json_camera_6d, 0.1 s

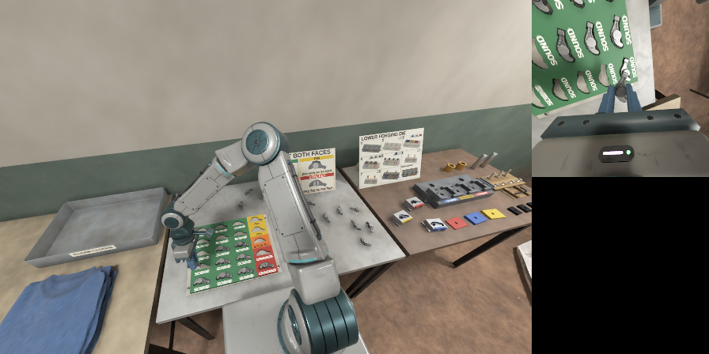R -261 311 672, 6 88 48, 7 47 -88, 19. Base. Camera 787, 0 -73 -68
{"arm": {"position": [-0.261, 0.311, 0.672], "rotation": [0.996, -0.085, 0.037, 0.073, 0.471, -0.879], "gripper": 0.019}, "base": [0.000, 0.000, 0.000]}

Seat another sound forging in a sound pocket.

{"arm": {"position": [-0.261, 0.321, 0.702], "rotation": [0.984, -0.124, 0.128, 0.176, 0.585, -0.792], "gripper": 0.000}, "base": [0.000, 0.000, 0.000]}
